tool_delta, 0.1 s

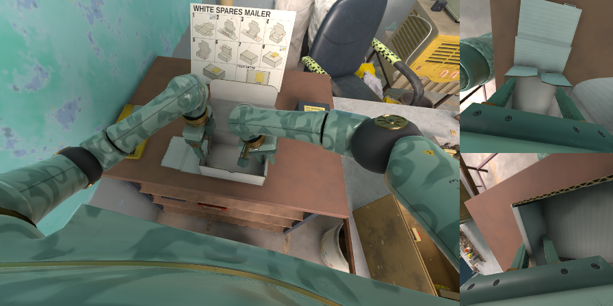R 125 566 310, 42 90 -8, -88 43 19, 25. L -81 512 343, 7 100 -1, 23 -1 97, 80. Base. Head 13 59. Camera 613, 0 86 51, 100 0 0

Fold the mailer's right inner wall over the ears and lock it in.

R501503509507502501531 L501501501500500500460 B500500500
